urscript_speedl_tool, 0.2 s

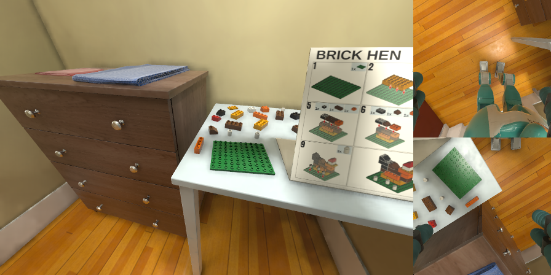R -13 -103 277, 0 100 0, -70 0 -72, 112, tips 0 -65 146, 12 64 147, -12 64 147. L -264 -132 -16, 0 100 0, 70 0 72, 126, tips 0 75 145, 12 -74 147, -12 -74 147. Base. Head -46 32. Camera 259, 0 53 85, 100 0 0

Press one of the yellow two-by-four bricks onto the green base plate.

speedl(in_tool([0.011, -0.212, 0.149, 0.00, 0.00, 0.00]), a=5) # right
rq_move(59) # right
set_thumb([0.000, 0.023, -0.001]) # right
set_index([0.000, -0.037, -0.001]) # right
set_middle([0.000, -0.037, -0.001]) # right
speedl(in_tool([0.000, 0.000, 0.000, 0.00, 0.00, 0.00]), a=5) # left
rq_move(0) # left
set_thumb([0.000, 0.000, 0.000]) # left
set_index([0.000, 0.000, 0.000]) # left
set_middle([0.000, 0.000, 0.000]) # left
set_base([0.000, 0.000, 0.00])
set_head([0.00, 0.00])
